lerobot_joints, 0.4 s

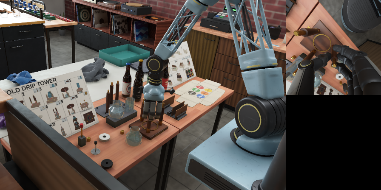R joints 22 29 21 129 -24 25 -118, 549 -33 122, 0 1 -100, -72 69 0, 14, tips 0 -17 174, 30 6 173, 0 20 178, -30 6 174. Torso joints 504. Base. Camera -95 791 772, 58 -67 -46, -72 -69 10
{"j1.pos": 22.4, "j2.pos": 29.3, "j3.pos": 21.3, "j4.pos": 129.3, "j5.pos": -24.0, "j6.pos": 25.1, "j7.pos": -117.9, "grip.pos": 9, "thumb_x.pos": 0.0, "thumb_y.pos": -17.1, "thumb_z.pos": 174.2, "index_x.pos": 30.3, "index_y.pos": 6.5, "index_z.pos": 173.3, "middle_x.pos": 0.0, "middle_y.pos": 20.5, "middle_z.pos": 178.1, "ring_x.pos": -30.3, "ring_y.pos": 5.5, "ring_z.pos": 173.6, "t1.pos": 504.2, "forward.pos": 0.0, "left.pos": 0.0, "turn_left.pos": 0.0}

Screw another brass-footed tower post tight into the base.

{"j1.pos": 11.0, "j2.pos": 27.8, "j3.pos": 8.3, "j4.pos": 129.6, "j5.pos": -8.9, "j6.pos": 23.0, "j7.pos": -83.0, "grip.pos": 0, "thumb_x.pos": 0.0, "thumb_y.pos": -5.5, "thumb_z.pos": 169.6, "index_x.pos": 30.3, "index_y.pos": 9.7, "index_z.pos": 174.5, "middle_x.pos": 0.0, "middle_y.pos": 7.4, "middle_z.pos": 174.1, "ring_x.pos": -30.3, "ring_y.pos": 8.7, "ring_z.pos": 174.7, "t1.pos": 504.9, "forward.pos": -0.3, "left.pos": 0.0, "turn_left.pos": 0.0}
